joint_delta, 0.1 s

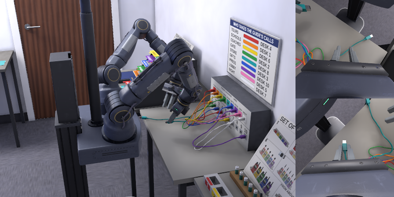R joints -5 46 14 108 -5 48 -114, 343 -14 108, -38 32 -87, 65 76 -1, 14. L joints 24 45 27 103 -25 65 -130, 372 175 95, -43 -25 -87, -49 87 0, 26. Torso joints 531. Base. Camera -92 -1559 938, 18 90 -40, 98 -21 -3

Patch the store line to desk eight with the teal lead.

R500500500500500500500486 L498501502506487509481500
